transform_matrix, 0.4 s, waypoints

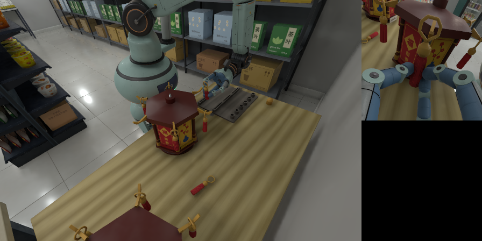R 305 9 146, -17 -95 -26, -95 23 -22, 11, tips 0 -21 147, 8 5 142, -6 9 147. Base. Camera 592 -515 562, -47 55 -69, 80 59 -8
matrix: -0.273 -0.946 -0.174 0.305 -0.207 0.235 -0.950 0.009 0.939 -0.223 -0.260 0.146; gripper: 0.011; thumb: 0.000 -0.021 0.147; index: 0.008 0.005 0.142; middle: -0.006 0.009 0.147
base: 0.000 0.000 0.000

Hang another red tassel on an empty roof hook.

matrix: -0.339 -0.925 -0.172 0.301 -0.201 0.250 -0.947 -0.004 0.919 -0.287 -0.271 0.129; gripper: 0.000; thumb: 0.000 -0.008 0.142; index: 0.005 0.003 0.140; middle: 0.005 -0.007 0.138
